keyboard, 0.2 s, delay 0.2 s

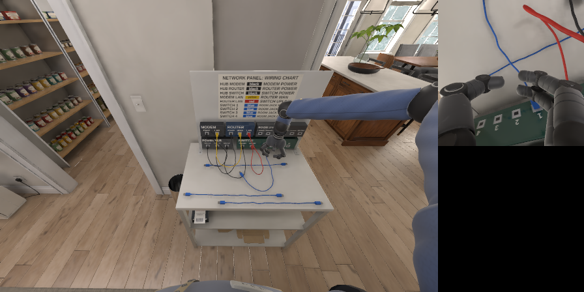R 347 711 681, 3 100 8, -87 -1 49, 23, tips 0 -23 159, 15 22 160, -15 22 160. Base. Head 0 42. Camera 810, 0 67 74, 100 0 0

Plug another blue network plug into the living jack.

> d19 f2 w4 e8
